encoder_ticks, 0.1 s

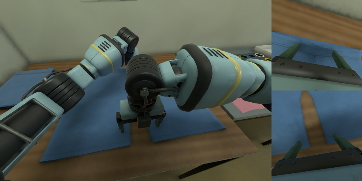R joints 129 11 -88 109 -85 92 -99, 403 20 41, 0 0 -100, 29 -96 0, 110. L joints 112 5 -54 48 32 -86 49, 775 140 41, 48 15 -87, 30 -95 -1, 110. Torso joints 278. Base. Head 8 45. Camera 233 11 381, 70 10 -71, 14 -99 0
3515,2176,1052,3292,1077,3095,924,110,3320,2104,1439,2599,2415,1065,2605,110,278,0,0,2048,2139,2561

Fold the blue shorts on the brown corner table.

3505,2175,1038,3300,1062,3082,931,110,3307,2101,1436,2589,2409,1084,2606,110,280,0,0,2048,2140,2560
